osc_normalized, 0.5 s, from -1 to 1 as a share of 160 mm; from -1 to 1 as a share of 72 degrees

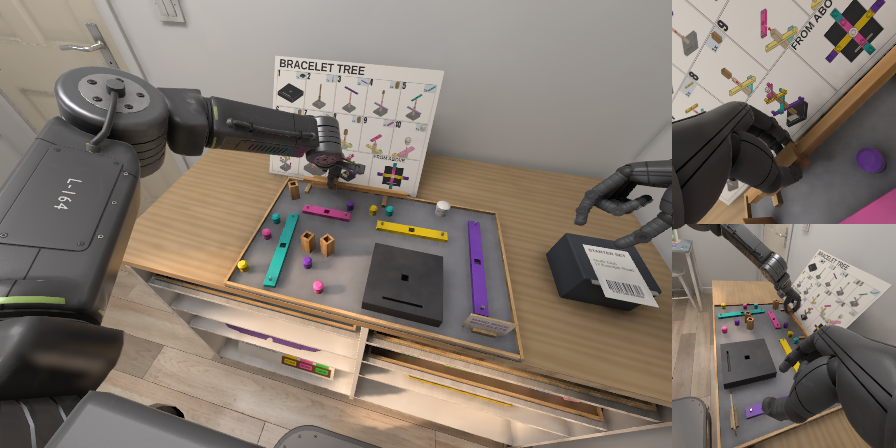R 431 -242 241, -38 32 -87, 65 76 0, 20, tips 13 17 104, 13 62 105, 5 37 62, -8 34 56, -18 32 50. L 657 169 54, 2 13 -99, -100 -1 -2, 17, tips 13 -25 104, 19 -54 105, 5 -54 105, -8 -35 48, -18 -34 43. Base. Camera 131 19 495, 65 17 -74, 26 -97 0

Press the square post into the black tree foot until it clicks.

[0.000, 0.000, 0.000, 0.000, 0.000, 0.000, 0.50, 0.000, 0.000, 0.000, 0.000, 0.000, 0.000, 0.000, 0.000, 0.000, 0.000, 0.000, 0.000, 0.000, 0.000, 0.000, -0.504, -0.468, 0.259, -0.417, -0.108, 0.050, 0.95, 0.000, 0.000, 0.000, 0.000, 0.000, 0.000, 0.000, 0.000, 0.000, -0.006, -0.005, -0.005, -0.002, -0.006, 0.001, 0.000, 0.000, 0.000]
